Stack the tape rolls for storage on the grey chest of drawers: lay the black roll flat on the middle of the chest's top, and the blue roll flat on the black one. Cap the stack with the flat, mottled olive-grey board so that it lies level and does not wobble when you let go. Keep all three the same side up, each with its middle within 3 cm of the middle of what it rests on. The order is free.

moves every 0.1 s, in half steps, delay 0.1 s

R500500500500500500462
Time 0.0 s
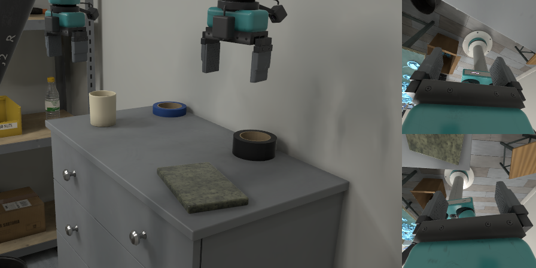C518 R516545463500600500576500435094 L419557556500600499576500435094

R503504506
R505510516
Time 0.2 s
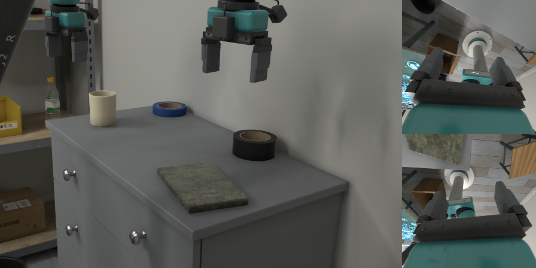C518 R516545463500600500576500435088 L419557556500600499576500435094

R511520533501502498500
R520532552502506496500
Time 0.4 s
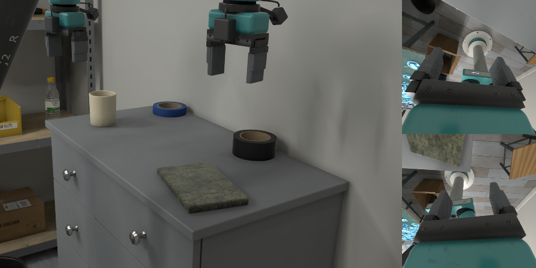C518 R517546465500600500576500435070 L419557556500600499576500435094

R526542569504508497500
R531548581504506497500
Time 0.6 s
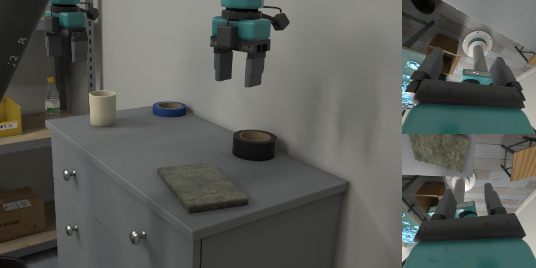C518 R520550472501600501574500433056 L419557556499600499576500435094

R532550583505506496500
R533552586505508496500
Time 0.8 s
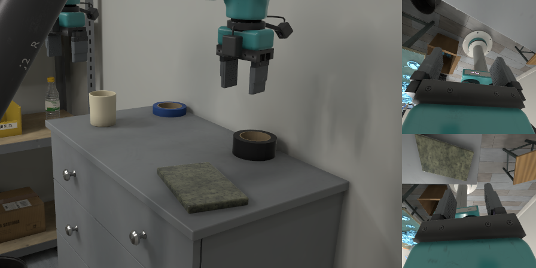C518 R523555481502600502573500431056 L419557556499600499576500435094

R533552586505508496500
R531552585503508495500
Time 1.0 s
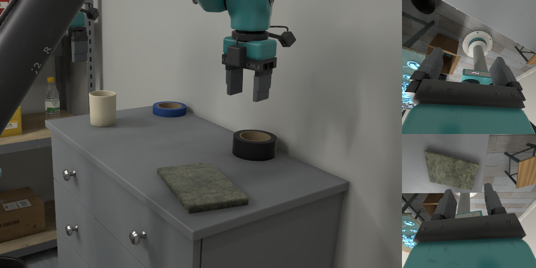C518 R527561490504600503571500429056 L419557556499600499576500435094

R533552586503508495500
R532550583505508496500
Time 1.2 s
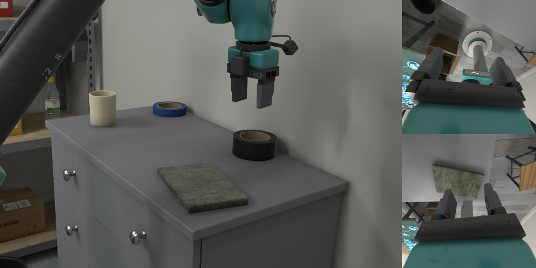C518 R530566499506600504568499427056 L419557556499600499576500435094

R532552583505508496500
R532550583505508496500
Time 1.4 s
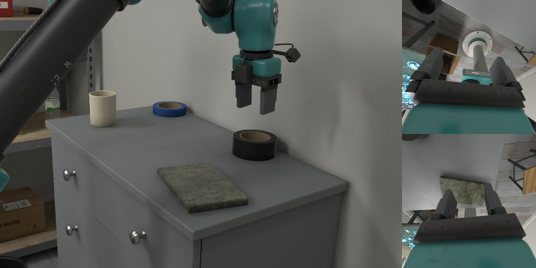C518 R534572509507600505566499425056 L419557556499600499576500435094

R533550586505508496500
R533552586505508496500
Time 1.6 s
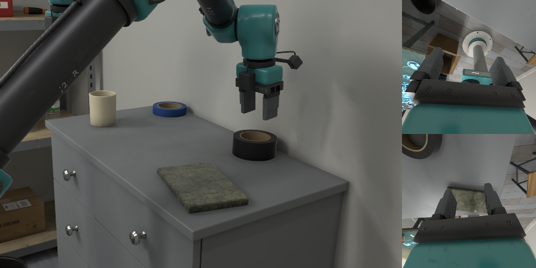C518 R537577518508599506564500423056 L419557556499600499576500435094

R533552586505508496500
R532550583506508494500
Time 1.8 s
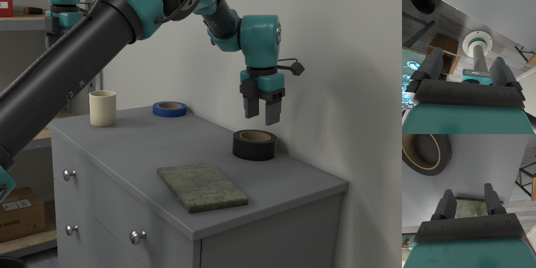C518 R541583527510599507562500421056 L419557556499600499576500435094

R530548578503508495500
R529546573503506495500
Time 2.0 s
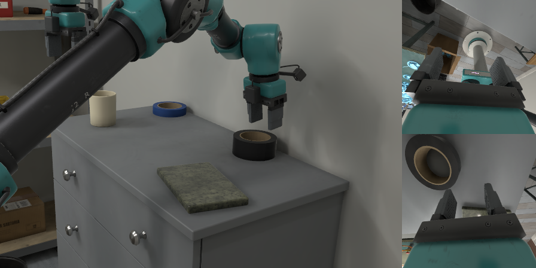C518 R544588536512599509559500419056 L419557556500600499576500435094

R522532555504504497500
R514520537504504497500
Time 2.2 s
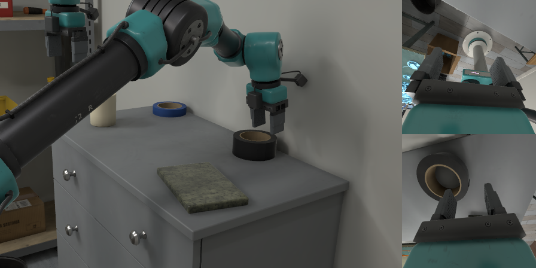C518 R547593544513599509558500418056 L419557556499600499576500435094

R509512521
hold
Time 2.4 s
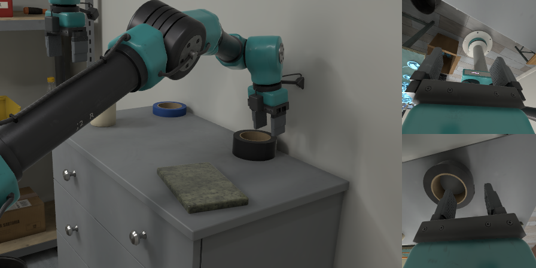C518 R548595547514598510556500417056 L419557556499600499576500435094

hold
hold
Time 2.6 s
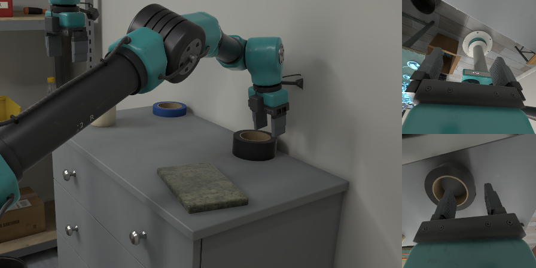C518 R548595548514598510556500417056 L419557556499600499576500435094

hold
R500510500
R500522500
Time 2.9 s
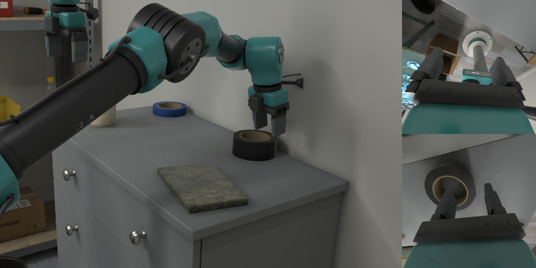C518 R548595548514598510556500417056 L419557556500600499576500435094

R500538500
R500546500
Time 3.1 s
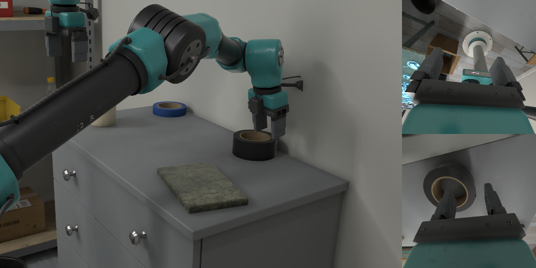C518 R548597548514598510556500417056 L419557556500600499576500435094

R499544502
R499536502500498500490
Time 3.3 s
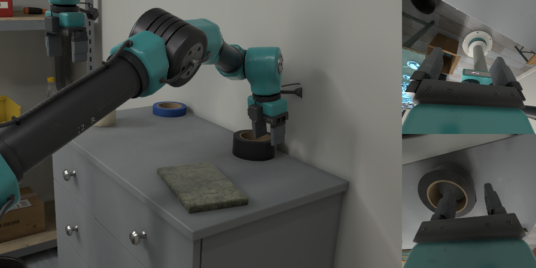C518 R549602548515598510556500417056 L419557556500600499576500435094

R499528502
R500522500
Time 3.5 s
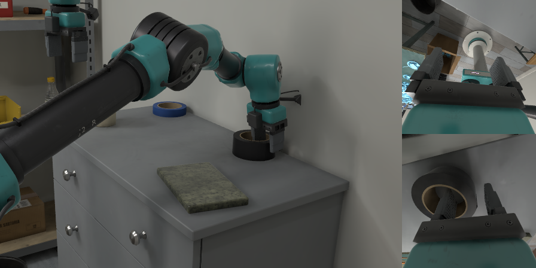C518 R548606548514598510557500418052 L419557556500600499576500435094

hold
R503504499
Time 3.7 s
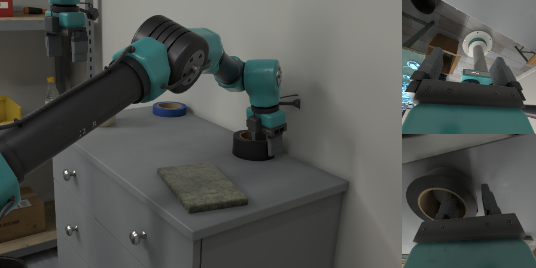C518 R548609548514598510557500418046 L419557556500600499576500435094

hold
R500500500499500502460
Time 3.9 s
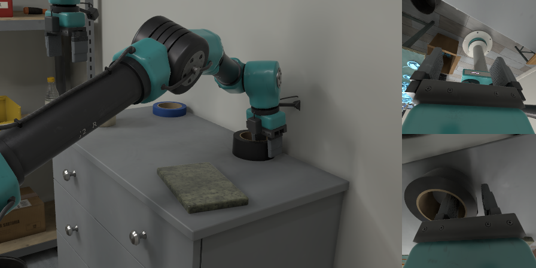C518 R548609548514598510557500418046 L419557556500600499576500435094

R500498500500500500460
R500500500500500500460
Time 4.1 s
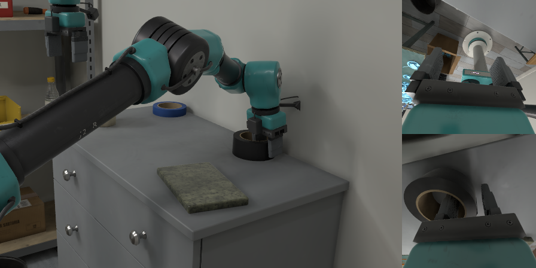C518 R548609548514599510557500418046 L419557556500600499576500435094

R500500500500500500464
hold
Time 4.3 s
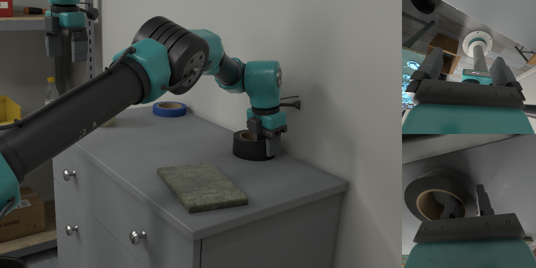C518 R548609548514598510557500418027 L419557556500600499576500435094

hold
R500498500
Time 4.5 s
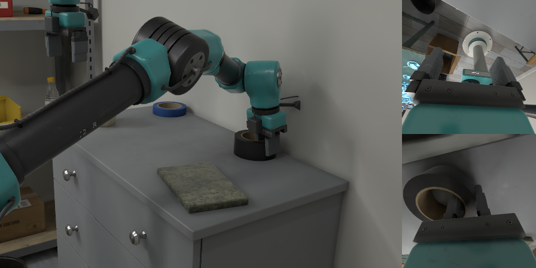C518 R548609548514599510557500418024 L419557556500600499576500435094

R500492500
R500480500
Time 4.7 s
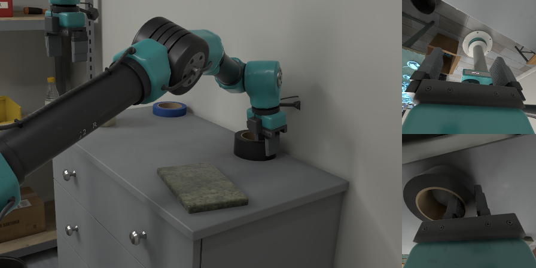C518 R548609548514599510557500418024 L419557556500600499576500435094

R500466500
R500466500
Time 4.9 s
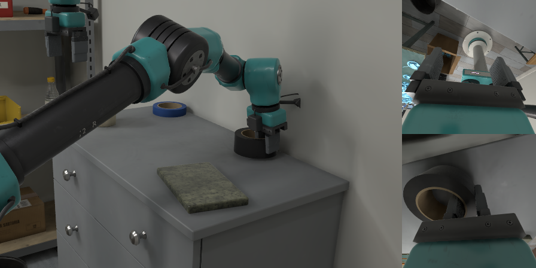C518 R548607548514598510557500418024 L419557556500600499576500435094

R499472502
R499484502
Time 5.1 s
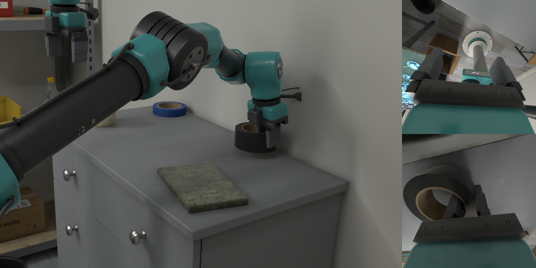C518 R549603548514598510557500418024 L419557556500600499576500435094

hold
R500498500
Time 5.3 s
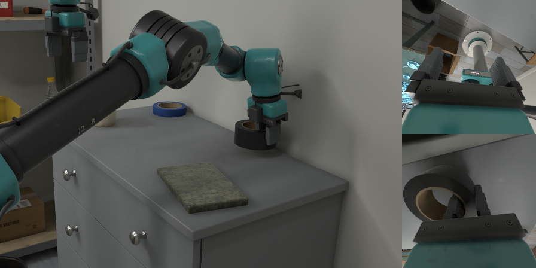C518 R548602548514598510557500418024 L419557556500600499576500435094

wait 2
R487498502
R470498504
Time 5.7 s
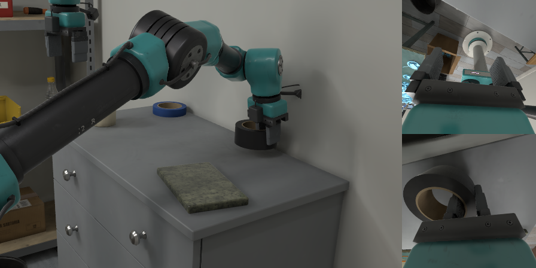C518 R548602548514598510557500418024 L419557556500600499576500435094

R448498508
R426498510
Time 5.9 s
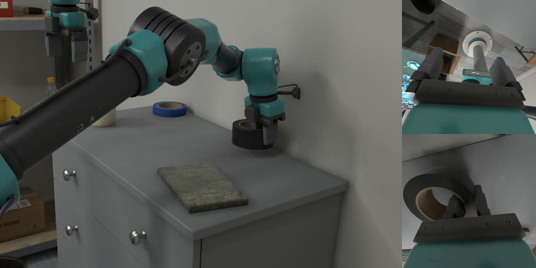C518 R545602548514598510557500418024 L419557556499600499576500435094

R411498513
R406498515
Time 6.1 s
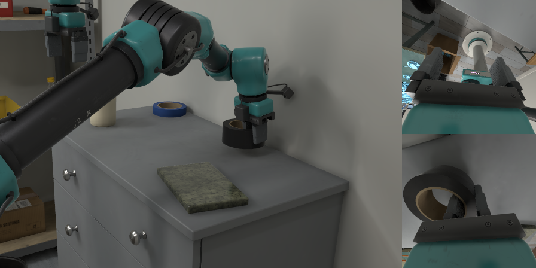C518 R538602549515598510557500418024 L419557556499600499576500435094

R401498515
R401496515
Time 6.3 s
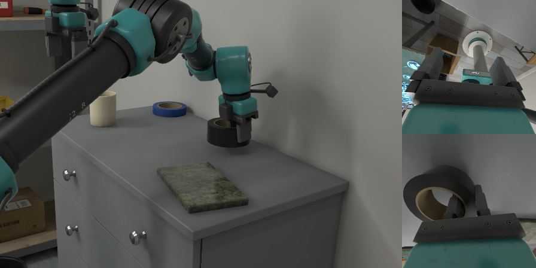C518 R528602551515598510557500418024 L419557556499600499576500435094

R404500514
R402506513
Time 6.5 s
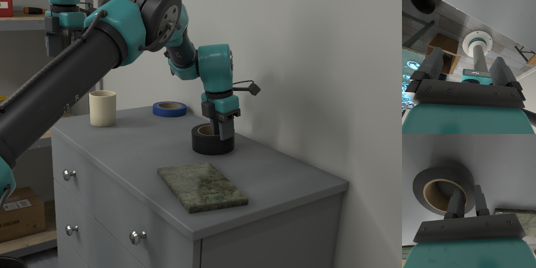C518 R517601553515598510557500418017 L419557556499600499576500435094

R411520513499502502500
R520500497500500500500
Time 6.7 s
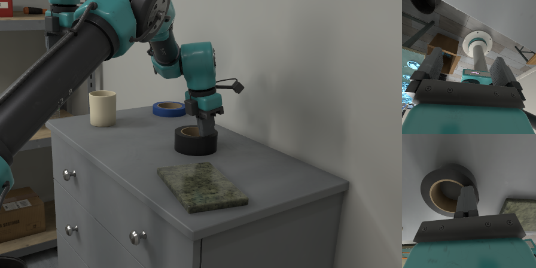C518 R506601554515598510557500418000 L419557556499600499576500435094

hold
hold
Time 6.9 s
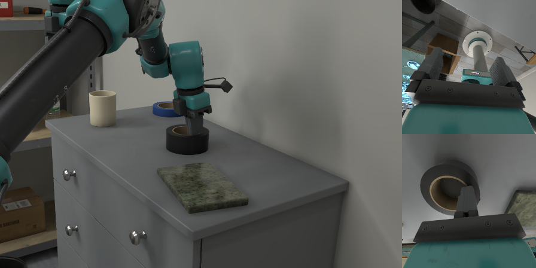C518 R505601554515598510557499418000 L418557556500600499576500435094

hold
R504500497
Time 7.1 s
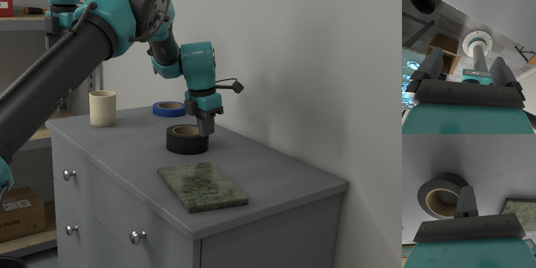C518 R508601554515598510557500418000 L418557556500600499576500435094

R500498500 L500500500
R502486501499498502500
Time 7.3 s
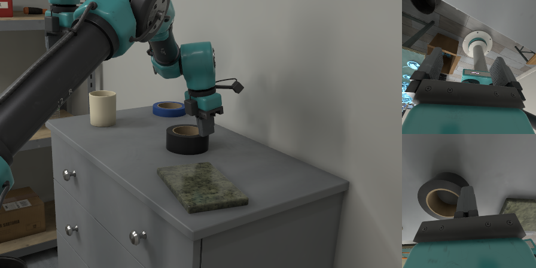C518 R509601554515598510557500418000 L419557556500600499576500435094

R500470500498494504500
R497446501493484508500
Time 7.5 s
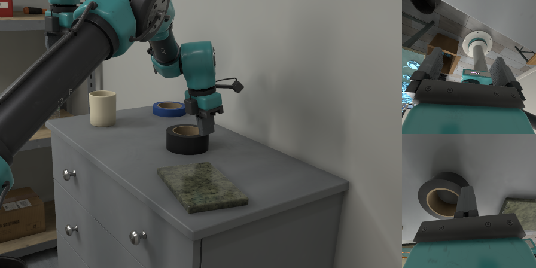C518 R509600554514598510557500418000 L419557556500600499576500435094

R493438501489476512540
R487468507487472516540
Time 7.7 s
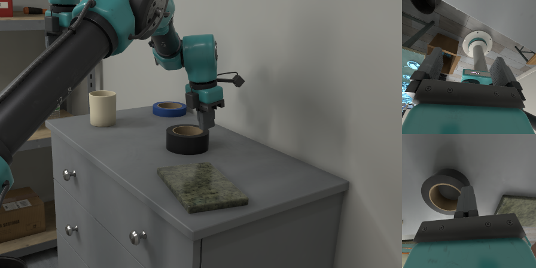C518 R509594554511599509562500421000 L419557556500600499576500435094

R484506509488474514540
R489528508490482510540
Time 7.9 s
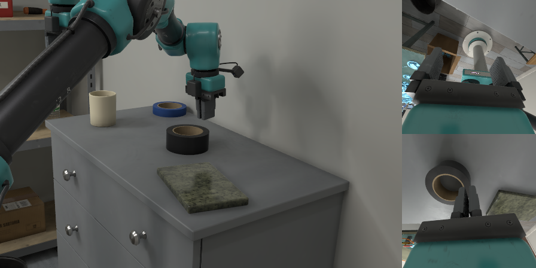C518 R507590554505600505570500428010 L419557556500600499576500435094

R495526504494490506537
R499518502
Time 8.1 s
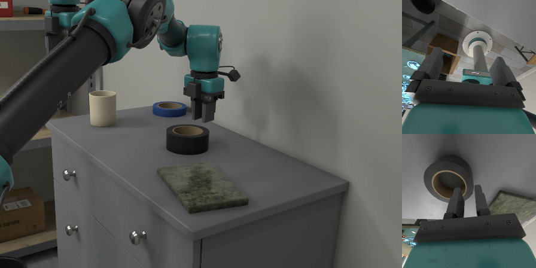C518 R506592555501600501575500434028 L418557556500600499576500435094

hold
hold
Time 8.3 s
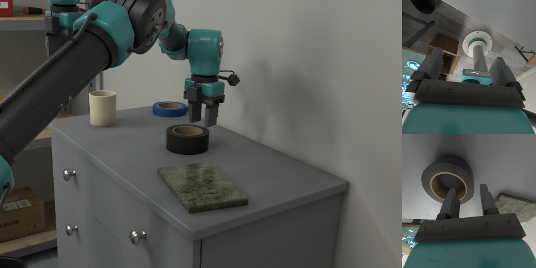C518 R506595555500600500576501435046 L419557556499600499576500435094

hold
R500510500
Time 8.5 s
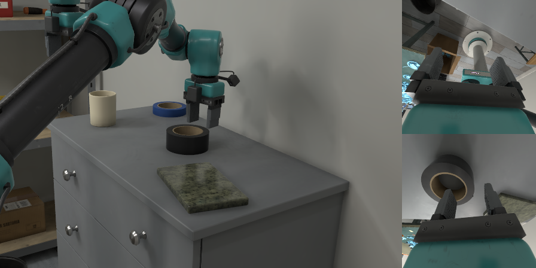C518 R506595555500600500576501435056 L419557556500600499576500435094

R498524499
R498542499498500499500
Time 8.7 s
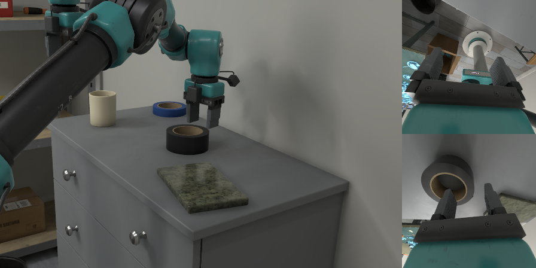C518 R506595555500600500576501435056 L419557556500600499576500435094

R498552499
R499550502
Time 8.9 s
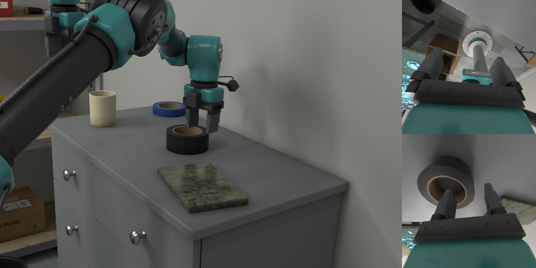C518 R505600555500600500576500435056 L419557556500600499576500435094

R500538500500500500490
R498530499
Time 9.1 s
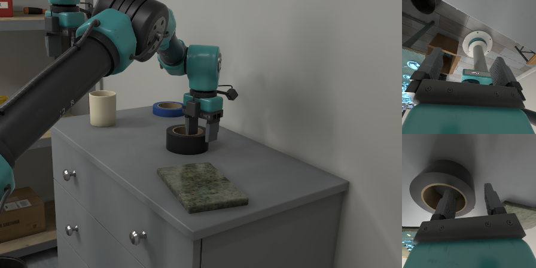C518 R505605555500600500576500435056 L419557556500600499576500435094

R500522500
R500512500
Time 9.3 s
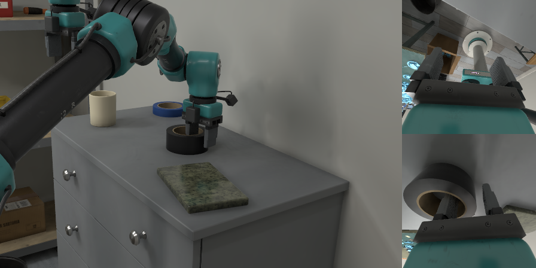C518 R505609555500600499576500435046 L419557556500600499576500435094

hold
hold
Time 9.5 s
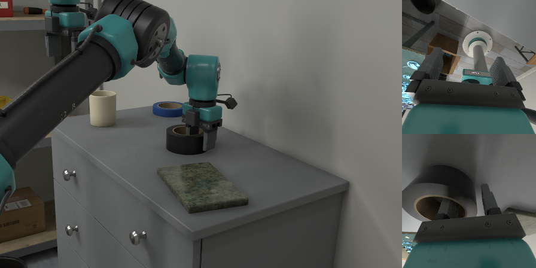C518 R505610555500600500576500435046 L419557556500600499576500435094

R500500500500500500460
R500500500500500500460
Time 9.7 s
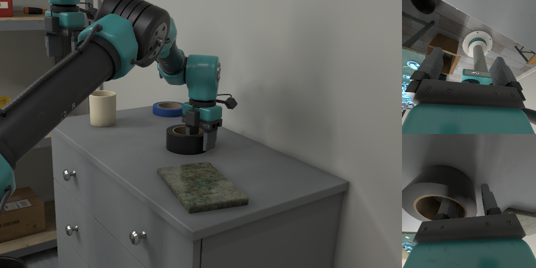C518 R505610555500600500576500435046 L419557556500600499576500435094

R500500500500500500460
R500500500500500500465
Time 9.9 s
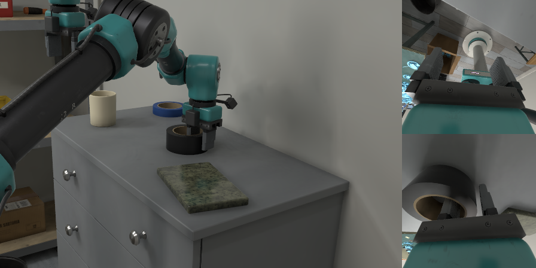C518 R505610555500600500576500435035 L419557556500600499576500435094

hold
hold
